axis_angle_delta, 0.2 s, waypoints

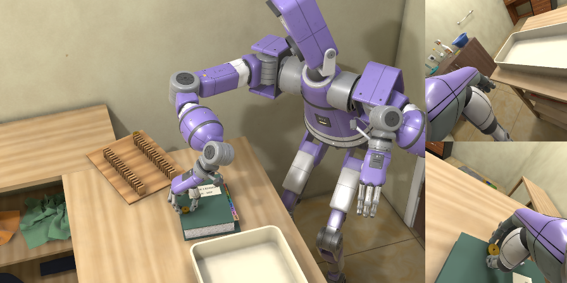R 600 -182 68, 1 0 -100, 56 -83 0, 21, tips 16 28 124, 25 63 126, 7 64 125, -10 43 56. L 421 299 204, 0 0 -100, -97 -25 0, 96, tips 15 12 123, 21 -106 124, 4 -106 125, -13 -107 122. Base. Camera 1642 659 1378, -64 -45 -62, -55 83 -4

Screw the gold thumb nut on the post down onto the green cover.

right rotation: 0.00 0.00 1.00 11.0; gripper: 2.8; thumb: 0.0 -0.5 0.0; index: -0.1 0.6 -0.1; middle: 0.0 0.5 0.0; ring: 0.0 -0.1 0.2
left position: 0.0 0.0 0.0
base: 0.0 0.0 0.0
